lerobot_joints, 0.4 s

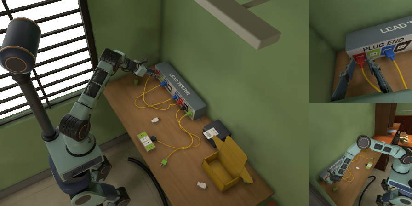R joints -29 60 16 83 77 -40 122, 684 353 60, 76 -3 -65, -4 -100 0, 43. Torso joints 361. Base. Camera -63 -806 1378, 35 54 -76, 85 -53 1
{"j1.pos": -28.6, "j2.pos": 59.8, "j3.pos": 16.3, "j4.pos": 82.8, "j5.pos": 77.3, "j6.pos": -39.7, "j7.pos": 122.0, "grip.pos": 31, "t1.pos": 360.6, "forward.pos": 0.0, "left.pos": 0.0, "turn_left.pos": 0.0}

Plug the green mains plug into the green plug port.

{"j1.pos": -28.6, "j2.pos": 58.8, "j3.pos": 16.5, "j4.pos": 84.1, "j5.pos": 77.4, "j6.pos": -39.9, "j7.pos": 122.3, "grip.pos": 32, "t1.pos": 360.7, "forward.pos": 0.0, "left.pos": 0.0, "turn_left.pos": 0.0}
